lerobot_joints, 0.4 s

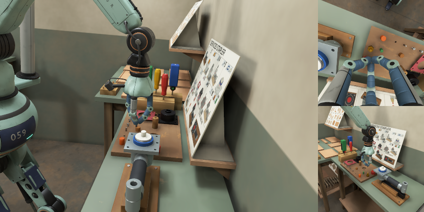R joints -10 27 103 -2 43 -84, 470 88 131, -1 0 -100, -10 100 0, 1, tips 0 -8 147, 8 5 146, -8 4 146. Torso joints 279. Base. Camera 747 -571 466, -28 89 -37, 94 33 8
{"j1.pos": -10.3, "j2.pos": 26.9, "j3.pos": 103.0, "j4.pos": -1.9, "j5.pos": 43.1, "j6.pos": -83.9, "grip.pos": 1, "thumb_x.pos": 0.0, "thumb_y.pos": -7.6, "thumb_z.pos": 146.8, "index_x.pos": 7.9, "index_y.pos": 4.6, "index_z.pos": 146.3, "middle_x.pos": -8.1, "middle_y.pos": 4.5, "middle_z.pos": 146.3, "t1.pos": 278.5, "forward.pos": 0.0, "left.pos": 0.0, "turn_left.pos": 0.0}

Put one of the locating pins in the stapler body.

{"j1.pos": -2.9, "j2.pos": 30.9, "j3.pos": 87.7, "j4.pos": -0.9, "j5.pos": 54.2, "j6.pos": -80.3, "grip.pos": 0, "thumb_x.pos": 0.0, "thumb_y.pos": -1.1, "thumb_z.pos": 143.6, "index_x.pos": -0.1, "index_y.pos": 0.2, "index_z.pos": 141.6, "middle_x.pos": 0.1, "middle_y.pos": 0.2, "middle_z.pos": 141.6, "t1.pos": 278.5, "forward.pos": -0.1, "left.pos": 0.1, "turn_left.pos": 0.0}
